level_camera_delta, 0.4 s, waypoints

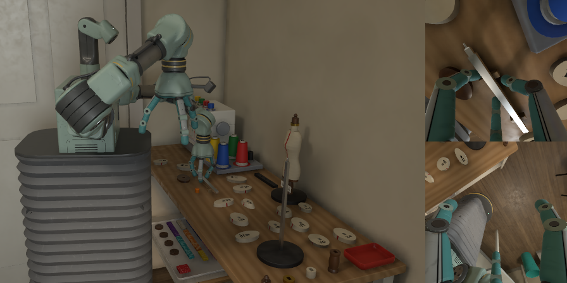R -89 299 1061, 0 100 0, -60 0 -80, 142, tips 0 -82 147, 71 41 147, -71 41 147. L -25 675 1706, 0 100 0, 92 0 38, 49, tips 0 19 147, 34 -20 146, -34 -20 146. Base. Camera 696, 1 29 96, 100 -3 0

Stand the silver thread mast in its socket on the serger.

R500500500t500500500i500500500m500500500 L500500500500500500474t500482495i497501500m503501500 B500500500
